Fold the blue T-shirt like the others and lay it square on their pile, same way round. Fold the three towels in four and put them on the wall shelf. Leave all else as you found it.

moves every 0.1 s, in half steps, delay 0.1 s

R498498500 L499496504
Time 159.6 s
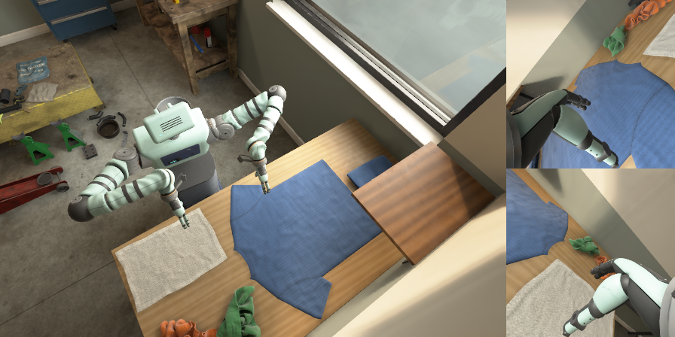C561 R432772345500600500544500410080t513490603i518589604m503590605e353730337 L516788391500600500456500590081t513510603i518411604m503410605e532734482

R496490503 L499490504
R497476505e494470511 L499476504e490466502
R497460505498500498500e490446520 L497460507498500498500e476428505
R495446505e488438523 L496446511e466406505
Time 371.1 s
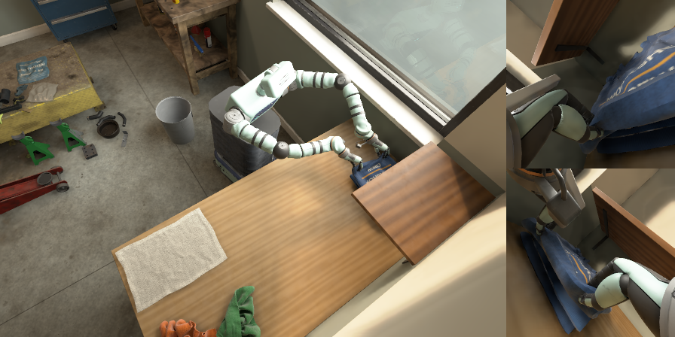C561 R650817430541586471571450450003t512528605i514544606m503543607e541788440 L689817449541587471429550550004t512475605i514458605m505458607e627762537

R492514502 L495514503
R492514502 L495514503
R494508501 L495508503
hold
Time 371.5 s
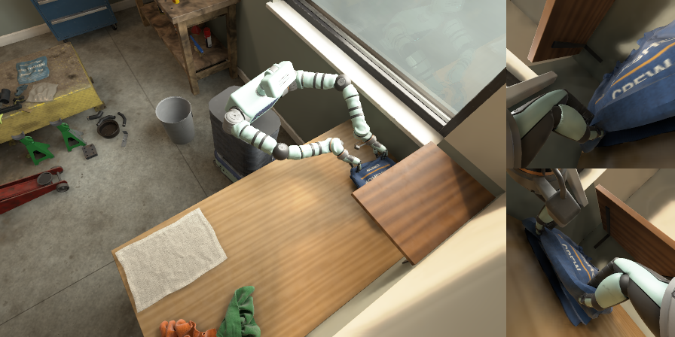C561 R649821430541586471571450451003t512528605i514544606m503543607e541791440 L688821449541587471429550550004t512475605i514458605m505458607e628764537

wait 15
R496494501t502520493i502487495m501492496 L496494501t502478493m499508495
R496492501t501510496i503495498m501501498 Lt501488496i502504498m499499498
R494492501t501494499i503510500m500514499 L498492500t501503499i502488501m499483500
R494492501t501486499i503520500m501518499 L498492500t501512499i503478500m501479500
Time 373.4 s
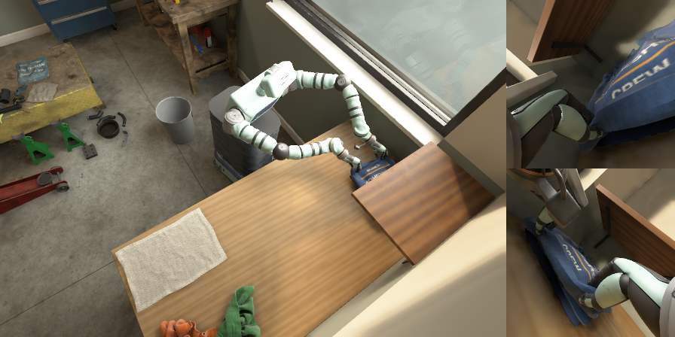C561 R649820430541586471571450451005t512528605i515545606m503545606e541791440 L688821449541587471429550550005t512474605i515457606m503456607e628764537

R496492499t500484500i502522499m500517499 L496492501t501515499i503477499m501483498
R496492501m500513500 L496492501t500513499m500488498
R496492501t500495500i501506499m500506500 L496492503t500505500i501494500m500495499
R496492501t500499500 L496492503
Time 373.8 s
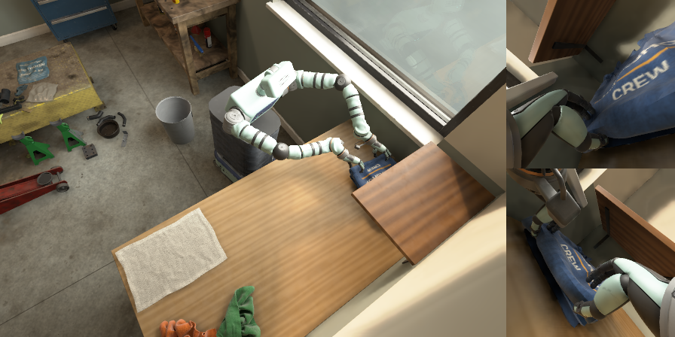C561 R649819430541586471571450451040t513513605i518567605m503564605e541790440 L688820449541587471429550550040t513488604i518434605m504436605e628764537

R496492501i500499500 L496492501t500499500
R496492501 L496492501
R496492501 L496492501t500499500
R494492501 L496492501
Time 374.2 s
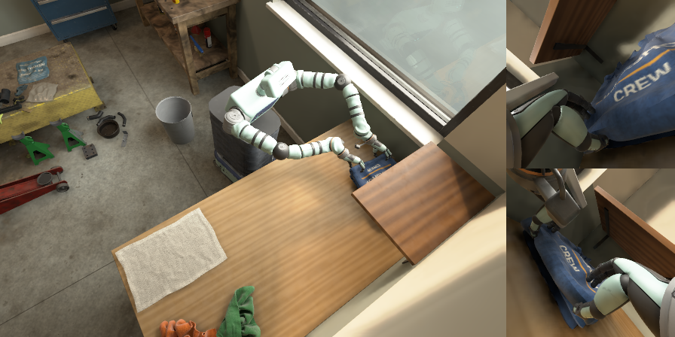C561 R649818430541586471571450451040t513513605i518566605m503565605e541790440 L688819449541587471429550550041t513488604i518434606m504434605e627763538

L496492501
hold
hold
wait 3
R500496500 L498496500
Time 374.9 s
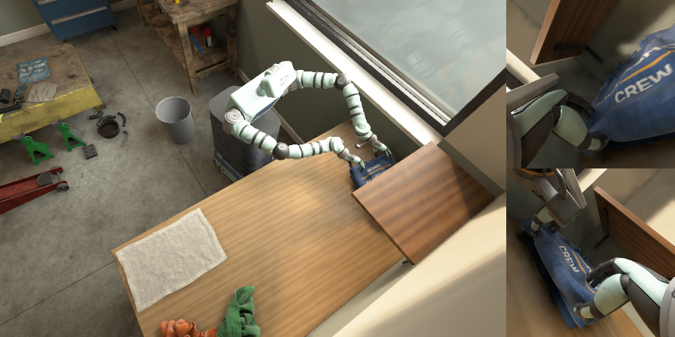C561 R649818430541587471571450450040t513513605i518566605m503565605e540789440 L688818449541587471429550550040t513487604i518434606m504434605e627763538

hold
hold
hold
hold
R494484501 L495484503
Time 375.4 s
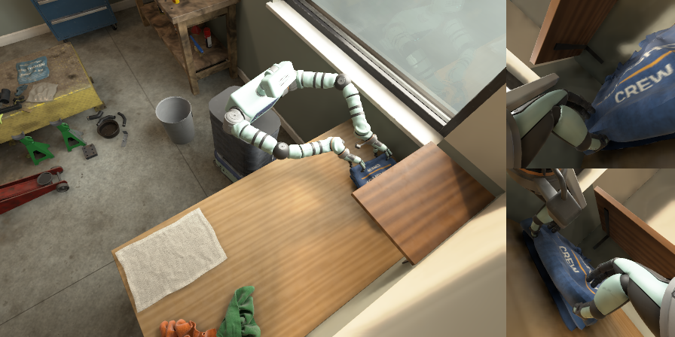C561 R650818430541587471571450450040t513513605i518566605m503565605e541789440 L688818449541587471429550550040t513487604i518434606m504434605e627763538

R493472504500500498500 L493472506500500498500
R491466504e500482500 L491466506
R491468504 L491468504500500498500
R492470502500500498500 L494468501
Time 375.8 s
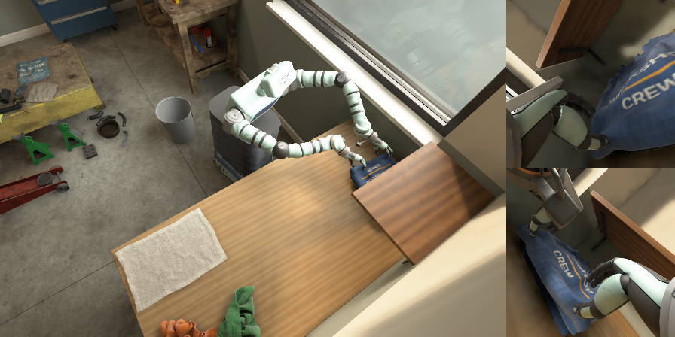C561 R649812431542586471570449451040t513513605i518566605m503565605e540787439 L688813450542586471430551550040t513487604i518434606m504434605e627760539

R497474495 L499474496500500498500
R501478485497500496500 L503478487497500496500
R502480479 L504480481497500496500
R503480477497500496500 L504480481497500496500
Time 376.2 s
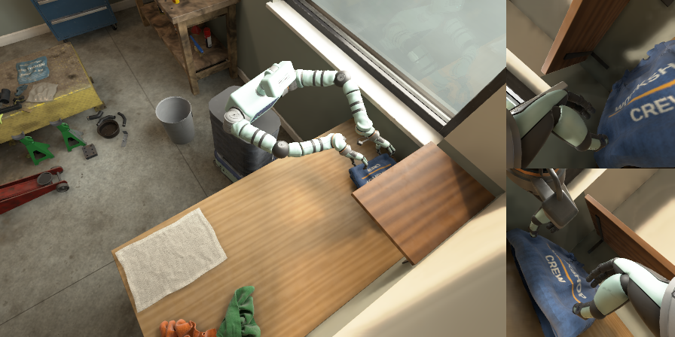C561 R650808429543585470570447451040t513513605i518566605m503565605e540784439 L688808448543585470430553549040t513487604i518434606m504434605e626758539

R502482479 L505480483497500496500
R500488488 L502488489
R497492496500500498500
L496496501
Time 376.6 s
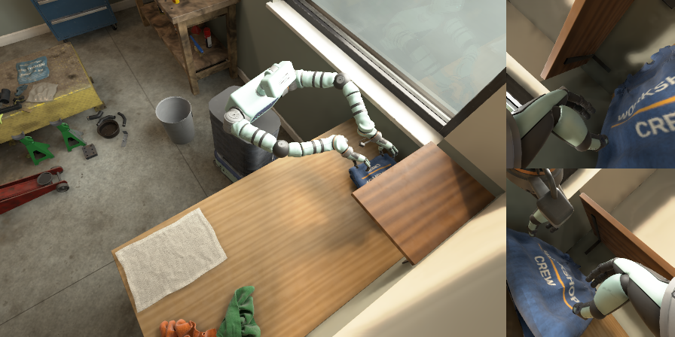C561 R651805425544584469569446452040t513513605i518566605m503565605e540783439 L690806444544584469431554548040t513487604i518434606m504434605e625759535

hold
R496498501 L496496501
R499506494500500498500 L499504496500500498500
R502514489497500496500 L504514491499500496500
R503518487497500496500 L505518487497500495500
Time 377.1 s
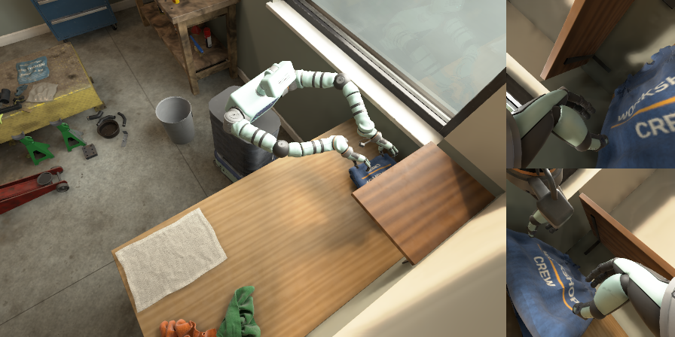C561 R651806424545584469568445452040t513513605i518566605m503565605e540784440 L690806444545584468431555548040t513487604i518434606m504434605e625760535

R504518489497500496500 L505516487
R501508494 L501508494
L496500499500500498500
hold
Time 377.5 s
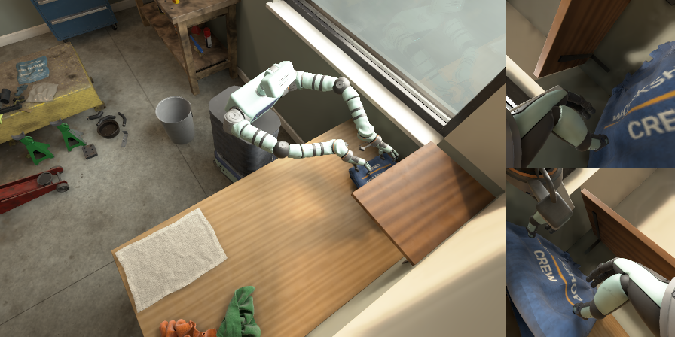C561 R653810422547582467567443453040t513513605i518566605m503565605e541786441 L692810441546582467433557547040t513487604i518434606m504434605e625764532

hold
L496496503 B501500500
B506498500
R496498501 B516496500
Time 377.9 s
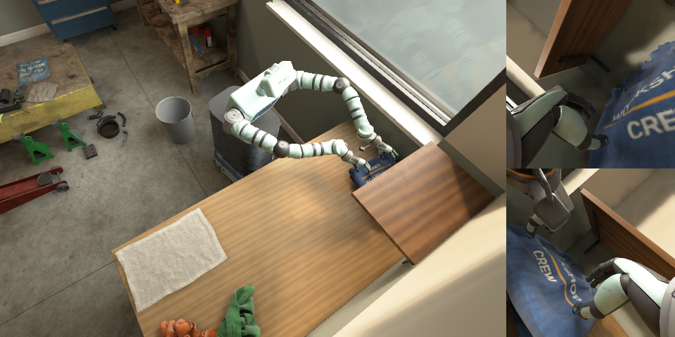C561 R653810422547582467567443453040t513513605i518566605m503565605e541786440 L692810441547582467433557547040t513487604i518434606m504434605e625764532

B528493500
B538491500
B544489500
B548488500
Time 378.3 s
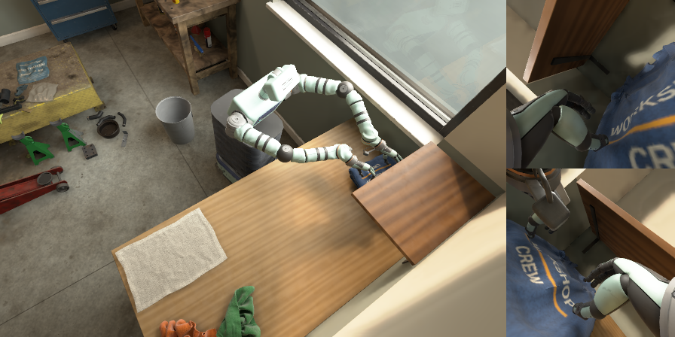C561 R658810412547582467567443453040t513513605i518566605m503565605e547787431 L697810431547582467433557547040t513487604i518434606m504434605e631765521

B549487500
B547488499
B541490499
B533492500
